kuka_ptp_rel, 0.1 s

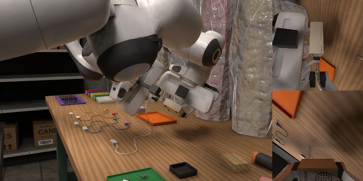R joints -10 75 62 52 -38 95 -1, 713 -92 869, -44 16 -88, 48 -79 -39, 60. L joints 35 33 3 104 -98 29 31, 643 -66 914, 80 -3 -60, -60 2 -80, 8. Camera 207 -784 1063, 45 88 -15, 89 -45 0

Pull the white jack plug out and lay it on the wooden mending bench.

R: GRIP(49.8)
L: PTP_REL {A1 0.00, A2 -0.16, A3 0.00, A4 0.22, A5 -0.07, A6 0.01, A7 0.08}
L: GRIP(0.5)
